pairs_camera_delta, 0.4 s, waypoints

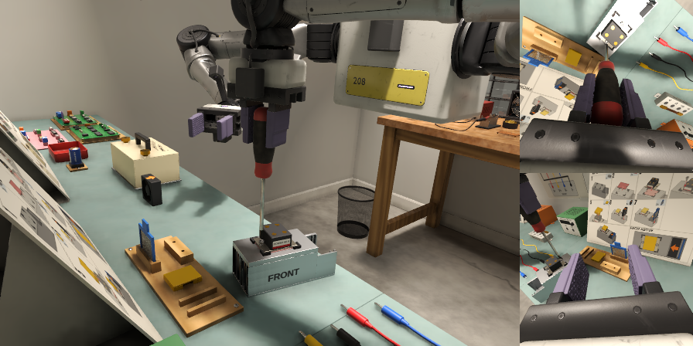R -106 -91 747, -31 36 -88, -95 -13 28, 52. L 7 -54 524, -3 94 33, 82 21 -54, 29. Camera 368, 3 -94 -34

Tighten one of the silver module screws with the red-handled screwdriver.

R: position x=+0 y=+0 z=+0 | L: position x=+0 y=+0 z=+0 rotation rx=+1.5 ry=-45.5 rz=-16.3 grip=-29
